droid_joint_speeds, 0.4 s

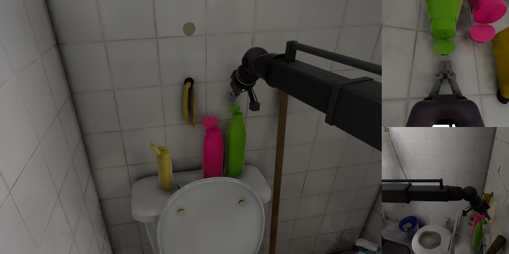R joints -11 167 172 0 -53 -3, 967 185 1023, 59 12 -80, -24 97 -3, 0. Torso joints 679. Camera 170 452 1381, 86 -13 -49, -17 -99 -3

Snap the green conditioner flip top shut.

[0.00, 0.038, 0.037, -0.01, -0.41, 0.00, 1.00, 0.000]
